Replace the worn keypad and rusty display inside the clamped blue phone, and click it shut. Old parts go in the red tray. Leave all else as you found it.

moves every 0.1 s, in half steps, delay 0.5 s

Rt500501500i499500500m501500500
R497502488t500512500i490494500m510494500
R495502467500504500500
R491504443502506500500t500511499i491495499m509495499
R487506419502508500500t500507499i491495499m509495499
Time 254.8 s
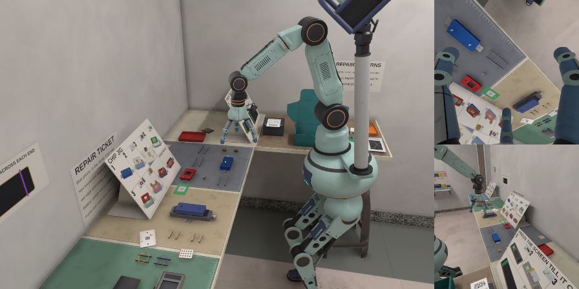C527 R518665595499600500504500400142t500418647i571541647m429541647e592556602

R483508402502510500500t500506500i490495500m510495500
R481510396502512498500t500505500i490494500m510494500
R482510392502512498500t500506500i490494500m510494500
R482508388502512500500t500507500i496497500m504497500
R482510390502512500500t500508500i496498500m504498500
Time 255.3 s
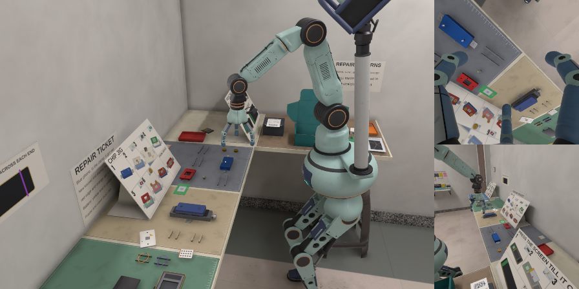C527 R516666582499600501499501400120t500432646i559534647m441534647e588558599

R482514392502510500500t500508500i498499500m502499500
R481530396500510500500t500503500i489494499m511494499
R485550404500510500500t500501500i499499500m501499500
R488568429500508500500i498499500m502499500
R492582455t500502500i504502500m496502500
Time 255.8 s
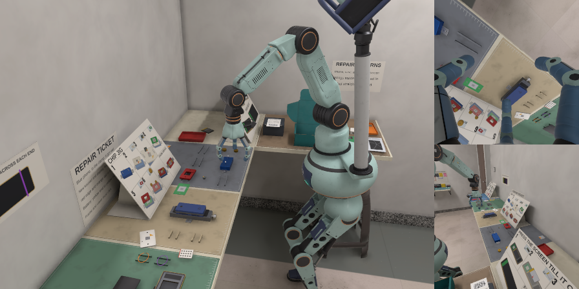C527 R512668556500600504489504401097t500441646i547527647m453527647e580562590

R494578477498502502500
R499560494
R500534500
R500512502
R500502502500500500500
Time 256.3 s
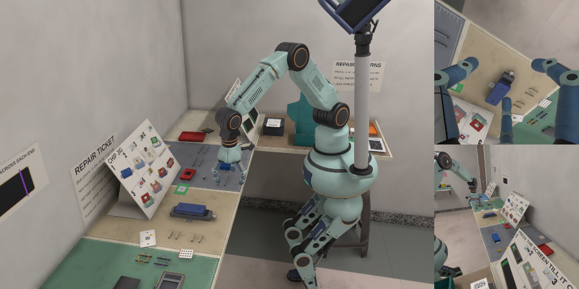C527 R508681531502600506481507402086t500446647i543525646m457525646e568574574

hold
hold
B505500500
B516501500
B531501500
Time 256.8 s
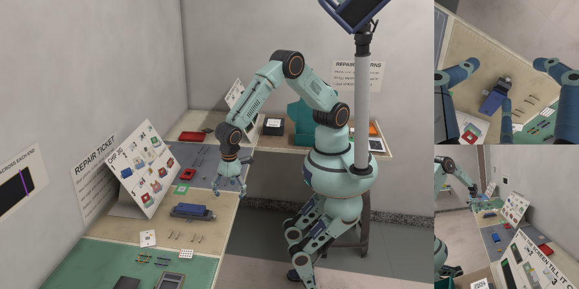C527 R507692529501600506480506402088t500447647i545526646m455526646e563580569

B544502501
B553502501
B555502501
B551502501
B542502501
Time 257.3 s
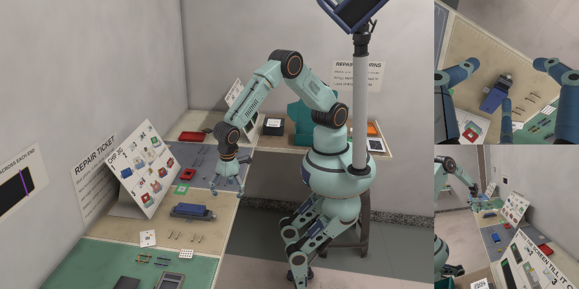C527 R503691529501600506480506402088t500447647i545526646m455526646e560580569

B530501500
B514500500
hold
hold
hold
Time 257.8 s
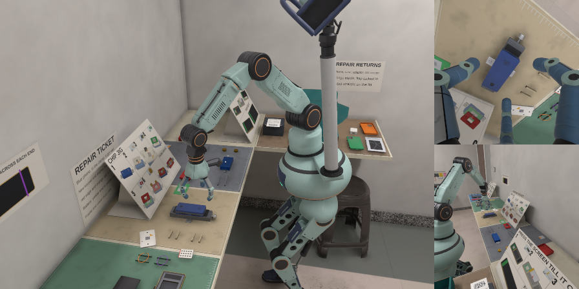C527 R472692526501600506480506402088t500447647i545526646m455526646e529580567

hold
hold
hold
hold
R496520500
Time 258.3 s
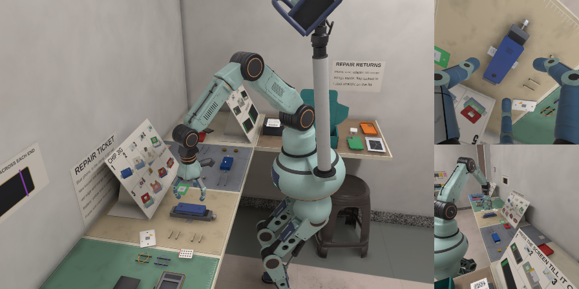C527 R470691526501600506480506402088t500447647i545526646m455526646e525580567

R490542497502502500500
R488556495
R488562495502502498500
R490562497504502498500
R490558497
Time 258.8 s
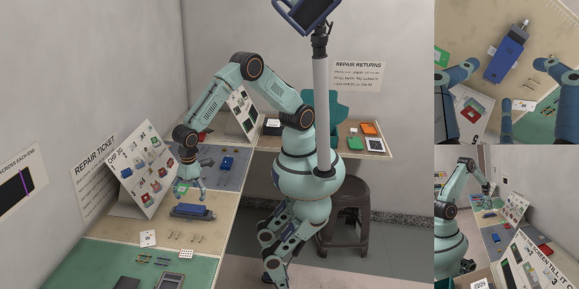C527 R469693526501600506480506402088t500447647i545526646m455526646e525581566

R494546497
R498532500
R500516500
R500506500
hold
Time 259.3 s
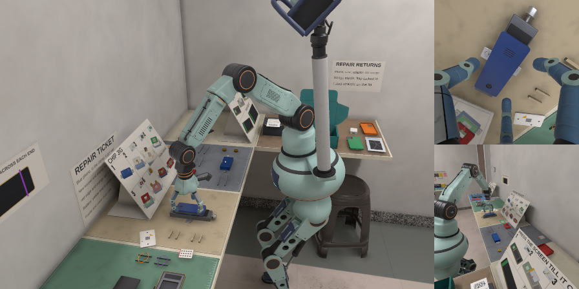C527 R466708525503600509479509403088t500447647i545526646m455526646e519590562

hold
R502502502t500506500i494497500m506497500
Rt500512500i489494500m511494500
R502502502t500512500
Rt500499500i490494500m510494500
Ri490494500m510494500
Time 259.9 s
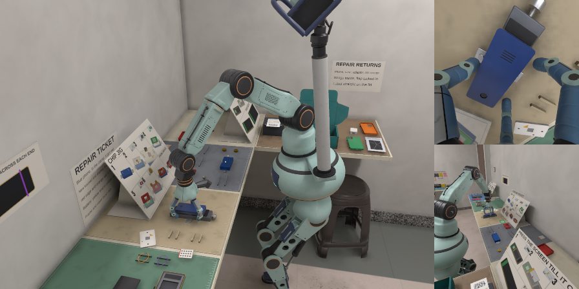C527 R466714525502600509479509403088t500447647i545526646m455526646e516595560

Ri490494500m510494500
Ri490494500m510494500
Ri490494500m510494500
Ri490494500m510494500
Rt500511498i490493495m510494495
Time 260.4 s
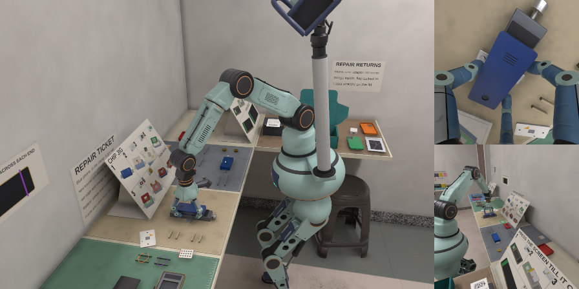C527 R466714526502600509479509403068t500454647i535520646m465520646e516594560

Rt500523495i479487487m521487487
Rt500531492i472482479m528483479
Ri476483483m523483484
Rt500532491i482481487m518481487
Rt500533490i487481489m513481489
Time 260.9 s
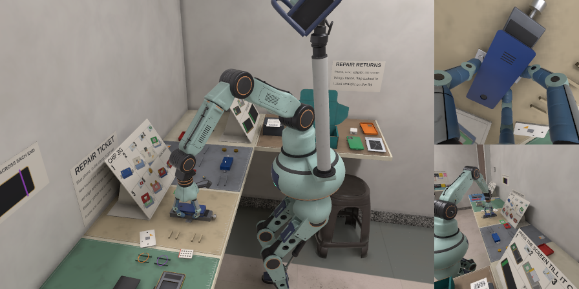C527 R466714525502600509479509403051t500450647i522514647m478514647e516595560

Ri487480489m512480489
Rt500531491i488480489
hold
hold
R500494500498500502500i489479489m511479489
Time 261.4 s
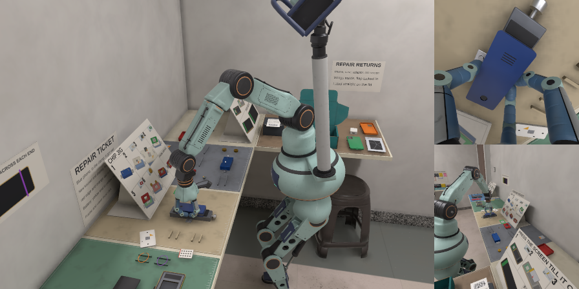C527 R466715526502600509479509403036t500454646i509513642m491513642e516595560

R500490498496500502500
R500488498494500501500t500532491i490478489m510478489
R500486498
R498484498
R498482498i491478488m510478488
R500478498498500502500i482483484m518483484
R500476498
R502478500
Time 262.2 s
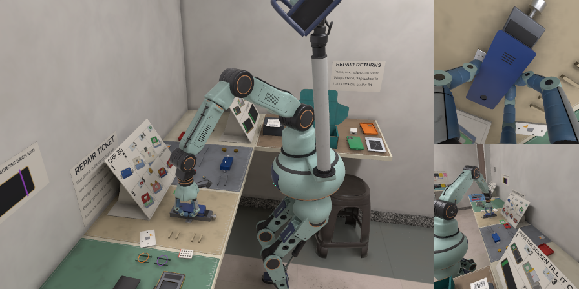C527 R466714525501600506479506402037t500453646i510513643m490513643e516593561

R502470504i487483489m512483489
R514462527
R525464557502500498500
R535478582
R541496596
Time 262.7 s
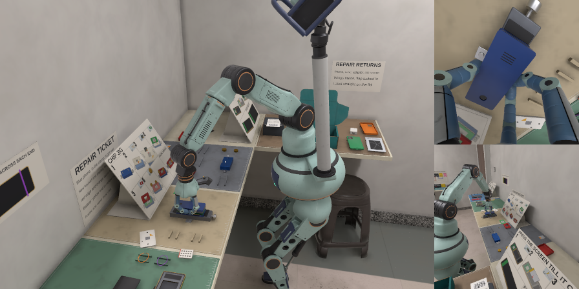C527 R466711525500600504479504402034t500453646i507512641m494512641e517591562

R540522590502500498500t500532491i488482488m511482489
R532546569
R517564538
R505568512
R502552500502502500500i489481489
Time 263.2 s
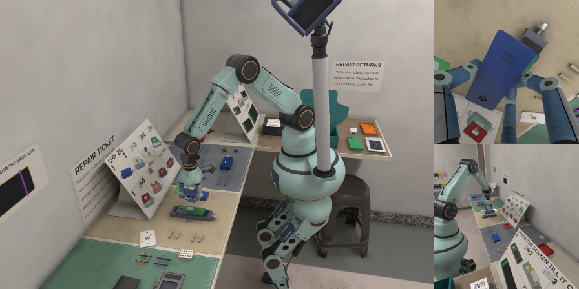C527 R471703536501600505479505402034t500453646i507512641m494512641e523581569

R500532500
R500516500m510481490
hold
hold
hold
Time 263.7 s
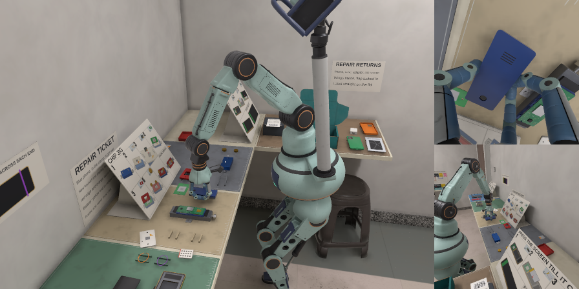C527 R477715551502600506479506402034t500453646i507512641m493512641e520582574

Rt500491500i507504499m493504499
Rt500486500
Rt500481499i508503499m492503499
Rt500488499i509503500m491503500
Rt500502500i516505505m484505505
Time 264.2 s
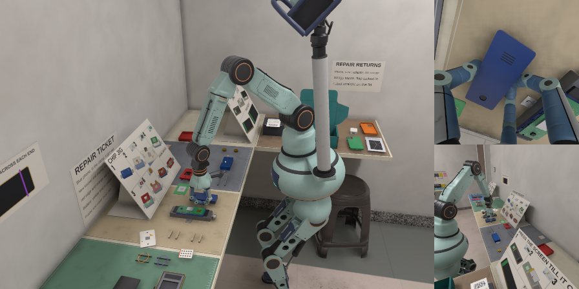C527 R477720551502600507478507403034t500453646i507512641m493512641e517585572

Rt500509501i517505505m483505505
Rt500509501i517505504m483505504
Ri518505503m482505503
Ri519504502m481504502
Rt500501500i519504502m481504502
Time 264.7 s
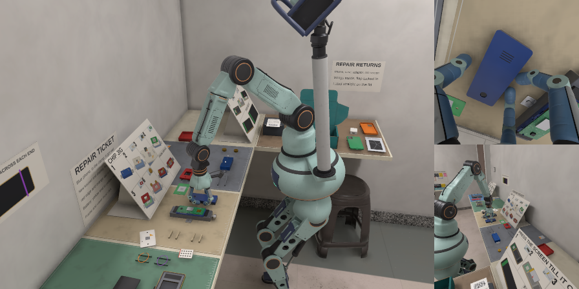C527 R477720551502600507478507403059t500436646i518516641m482516641e517585572

Ri518505501m482505501
Ri517508500m483508500
R500502500i515512500m485511500
R500482500
R500460500i495503501m502505502
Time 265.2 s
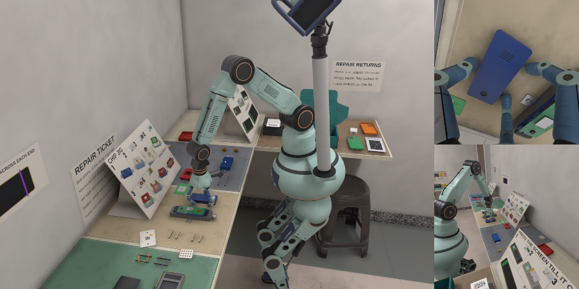C527 R477719551501600506478506403077t500445647i538520645m463520644e518585572

R500446500i492498501m506500501
R500448500i492496501m507497501
R500468500i497497501
R500490500
Ri500499500
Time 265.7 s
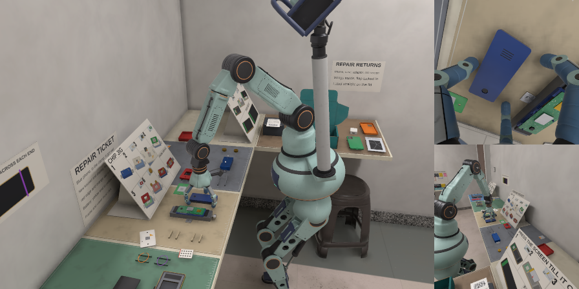C527 R477715551501600506478506403103t500446647i554531645m447530645e520582574

hold
Rm500500501
Rt500496501i504502501m496502501
Rt500488502i511506502m488506502
Rt500480501i519511501m482510501
Rt500477499i520511499m483509500
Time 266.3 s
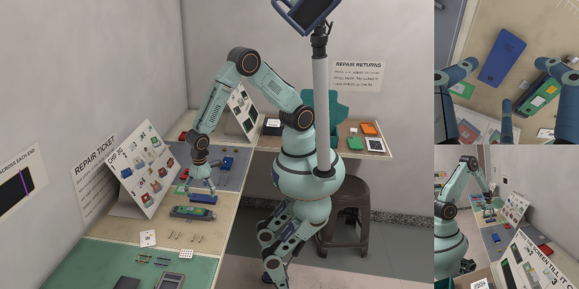C527 R477707551502600507478507403093t500446647i547527646m453528647e524578575

Rt500486499m489506499
Rt500493499i507504498m492505498
Rt500497500m495503499
Rt500497499
Ri501501500
R500496500t500508500i492496500m508496500
R498484498t500513500i489494500m511494500
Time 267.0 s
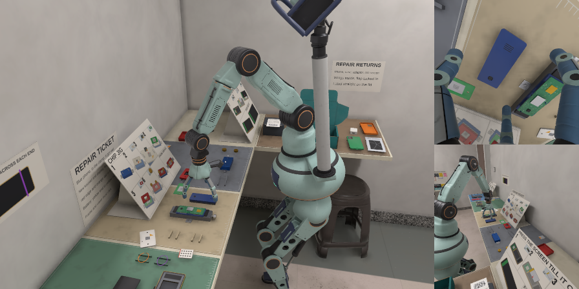C527 R477707551502600507478507403140t500421647i568539647m434538648e524578575

R493476489t500512500
R479482464496500502500t500509500i490494500m509495500
R465492441494500501500t500506500i490494500m509494500
R458500430494500501500t500505500i489494500m510494500
R460508432494500501500t500505500i490494500m509495500
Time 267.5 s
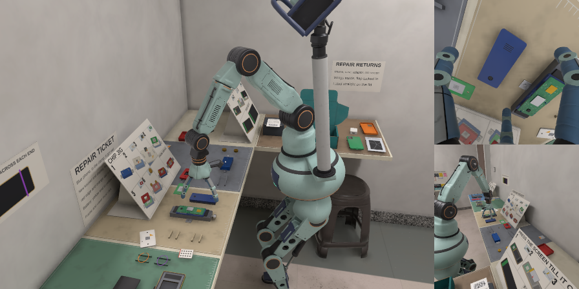C527 R477707551502600507478507403142t500419647i570540647m430540647e524577575

R471516449494500501500t500507500i491495500m509495500
R482516472t500508500i496497500m508495500
R491510487t500508500i496498500m504498500
Rt500509500m503498500
Rt500499500i497498500m503499500
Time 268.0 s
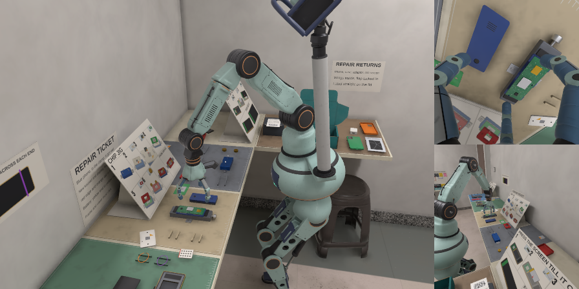C527 R471703540501600503478503402109t500435647i552530647m447531647e523580572

Rt500506499i486492498m514492498
Rt500502500i499500500m501500500
Rt500506500i500500501m500499500
R500506500t500512494i494496490m506496490
R500514500i490494487m510494487
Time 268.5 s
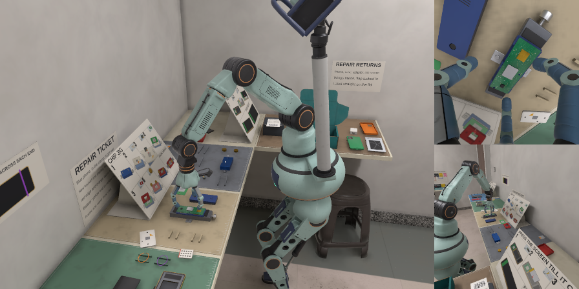C527 R466706532500600501478501402087t500447647i544525647m456525647e519585568

R500518500t500511491i489493487m511494487
R500518500t500513490i491495493m509495493
R500516500t500511492i496498497m504498497
R500516500t500508495i497498499m503498499
R500512500t500504500i498499499m502499499
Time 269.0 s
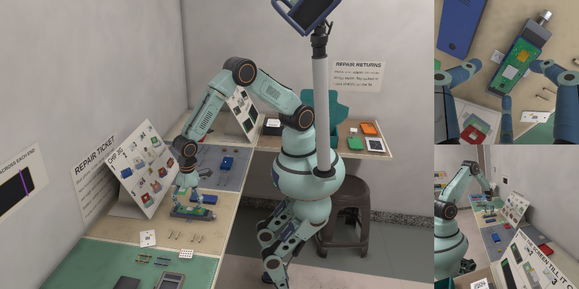C527 R466707532500600501478501402074t500453646i538522646m462522645e519585568

R500510500t500499504i491495496m509495496
R500508500t500493504i499499500m502499500
R500508500t500498498i500500501m500500501
R500508500t500502496
R500508500t500511494i495497498m505497498
